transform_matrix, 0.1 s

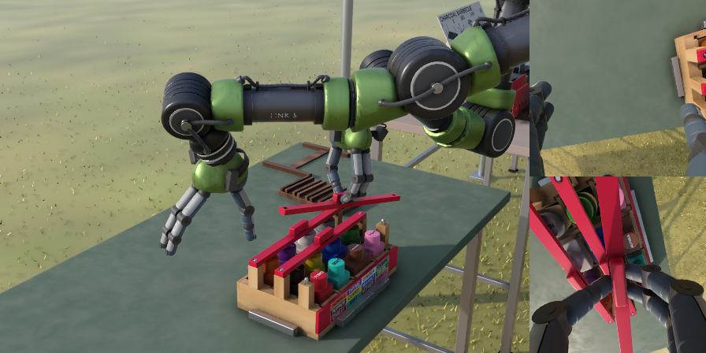R 467 -73 978, 12 17 -98, -45 89 10, 8, tips 0 -12 145, 12 13 146, -12 14 146. L 736 89 995, 17 -2 -99, -92 -36 -15, 126, tips 0 75 145, 12 -74 147, -12 -74 147. Base. Camera 829 1111 1529, -16 -91 -39, -98 18 -1
right matrix: -0.886 -0.449 0.116 0.467 -0.428 0.888 0.171 -0.073 -0.179 0.102 -0.979 0.978; gripper: 0.008; thumb: 0.000 -0.012 0.145; index: 0.012 0.013 0.146; middle: -0.012 0.014 0.146
left matrix: 0.348 -0.922 0.169 0.736 -0.934 -0.357 -0.024 0.089 0.082 -0.149 -0.985 0.995; gripper: 0.126; thumb: 0.000 0.075 0.145; index: 0.012 -0.074 0.147; middle: -0.012 -0.074 0.147
base: 0.000 0.000 0.000

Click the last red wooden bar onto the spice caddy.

right matrix: -0.756 -0.654 -0.036 0.471 -0.654 0.751 0.087 -0.028 -0.030 0.089 -0.996 0.941; gripper: 0.000; thumb: 0.000 0.008 0.136; index: 0.012 -0.004 0.138; middle: -0.012 -0.003 0.139
left matrix: 0.348 -0.922 0.168 0.736 -0.934 -0.357 -0.024 0.089 0.082 -0.148 -0.986 0.995
